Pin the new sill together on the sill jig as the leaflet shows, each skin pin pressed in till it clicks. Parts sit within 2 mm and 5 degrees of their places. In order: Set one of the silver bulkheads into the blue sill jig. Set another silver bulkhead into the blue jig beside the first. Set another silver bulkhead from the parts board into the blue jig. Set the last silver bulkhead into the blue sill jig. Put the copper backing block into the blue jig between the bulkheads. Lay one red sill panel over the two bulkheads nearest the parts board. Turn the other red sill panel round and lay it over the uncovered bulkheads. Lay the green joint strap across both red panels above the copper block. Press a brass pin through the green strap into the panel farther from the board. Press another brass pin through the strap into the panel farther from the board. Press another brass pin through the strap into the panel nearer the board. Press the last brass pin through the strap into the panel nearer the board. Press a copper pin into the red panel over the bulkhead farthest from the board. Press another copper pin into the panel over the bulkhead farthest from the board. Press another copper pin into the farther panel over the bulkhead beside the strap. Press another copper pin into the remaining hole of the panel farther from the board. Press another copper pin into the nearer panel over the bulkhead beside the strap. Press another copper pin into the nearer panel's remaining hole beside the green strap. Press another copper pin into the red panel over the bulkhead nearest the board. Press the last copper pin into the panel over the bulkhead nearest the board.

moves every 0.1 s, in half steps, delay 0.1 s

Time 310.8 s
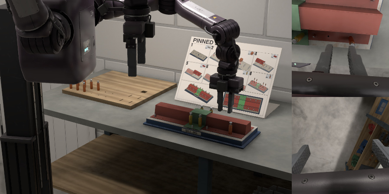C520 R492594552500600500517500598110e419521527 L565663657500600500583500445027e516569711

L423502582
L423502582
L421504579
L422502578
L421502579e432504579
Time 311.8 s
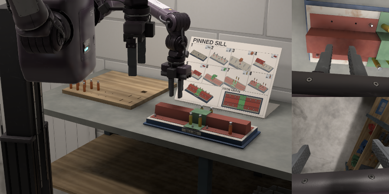C520 R492594552500600500518500598110e420520526 L522665700500600500583500445027e474575756

L422502578500502500500
L422502578
L422502578e371514515
L422504578e377490502
Re503498503 L423502580e383468491
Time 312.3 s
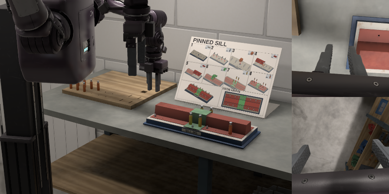C520 R492594552500600500517500598110e420520527 L500665722500600499583499444027e438579762

L423502580e389448480
L421502579e400436471
L424500578
L424500578
L422502578
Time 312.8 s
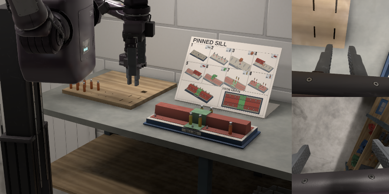C520 R492594552500600500517500598110e420520527 L479666744500600500583500444027e410566753

L421502579e436478458
L421502579e445486461
L422504578e468468469
L424504576e495442477
L426502577e515430486
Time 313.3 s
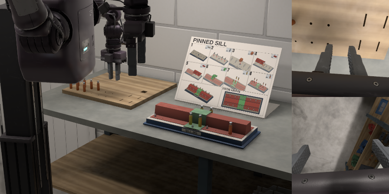C520 R492594552500600500517500598110e420520527 L457667766500600500583500444027e399556743

L430502572e529434495
L441508558502502501500e535450503
L457516543e537470510
L475522524e528486511
L489522509e519502513
